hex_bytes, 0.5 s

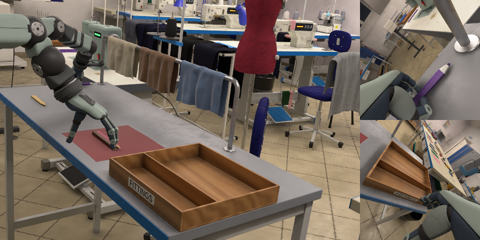R -168 381 1002, 0 100 0, 100 0 5, 81, tips 13 -10 103, 18 89 104, 3 90 105, -11 90 102. L -428 537 2098, 0 100 0, 59 0 -80, 4, tips 15 -27 90, 15 -49 91, 5 -38 54, -9 -36 48. Base. Camera 1354, 3 30 95, 100 -9 0

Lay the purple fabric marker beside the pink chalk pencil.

800800800800800800000800800800800800800800800800800800800808800770800800800FEC800800800800800800800800800800800800800800800
